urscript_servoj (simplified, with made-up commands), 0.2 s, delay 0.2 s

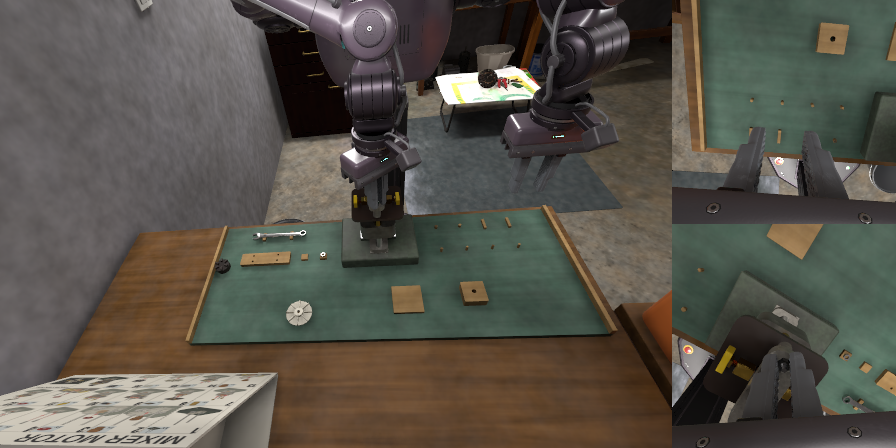R joints 120 13 -119 105 -62 23 -38, 435 -24 195, 0 0 -100, 62 -79 0, 9. L joints 130 46 -128 113 -72 21 -27, 451 227 230, 0 0 -100, 3 -100 0, 30. Torso joints 750. Base. Camera 879 -22 623, -66 -13 -74, -6 99 -13
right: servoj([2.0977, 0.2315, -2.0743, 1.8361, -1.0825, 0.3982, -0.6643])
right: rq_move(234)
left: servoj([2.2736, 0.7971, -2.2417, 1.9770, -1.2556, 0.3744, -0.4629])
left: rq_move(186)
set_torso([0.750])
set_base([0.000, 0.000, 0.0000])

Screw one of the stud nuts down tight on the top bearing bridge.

right: servoj([1.9994, 0.2695, -1.9615, 1.8148, -1.2099, 0.3356, 0.1316])
right: rq_move(240)
left: servoj([2.2739, 0.7989, -2.2422, 1.9785, -1.2554, 0.3735, -0.4629])
set_base([0.000, 0.000, -0.0002])
